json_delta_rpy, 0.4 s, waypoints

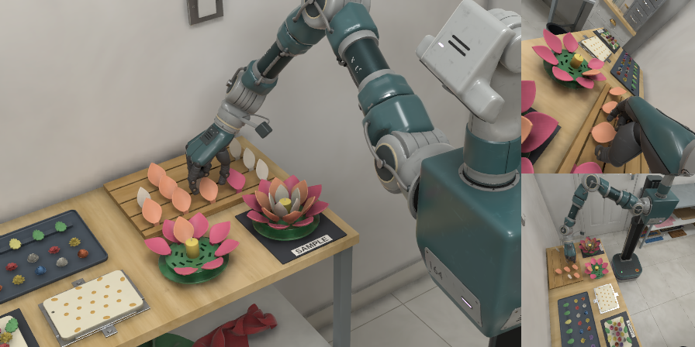R 253 -647 55, 3 -9 -100, 99 14 1, 31, tips 15 15 124, 15 79 125, 6 43 74, -10 40 66, -22 39 59. Base. Camera 659 681 1035, -30 -76 -57, -91 40 -5

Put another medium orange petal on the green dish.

{"arm": {"position": {"x": 0.2, "y": 0.2, "z": -4.7}, "rotation": {"roll": 0.0, "pitch": 0.3, "yaw": 0.1}, "thumb": {"thumb_x": -0.1, "thumb_y": 1.4, "thumb_z": 0.0}, "index": {"index_x": 0.0, "index_y": -1.4, "index_z": 0.0}, "middle": {"middle_x": 0.0, "middle_y": 0.1, "middle_z": -0.8}, "ring": {"ring_x": 0.0, "ring_y": 0.0, "ring_z": 0.1}, "little": {"little_x": 0.2, "little_y": -0.1, "little_z": 0.0}}}
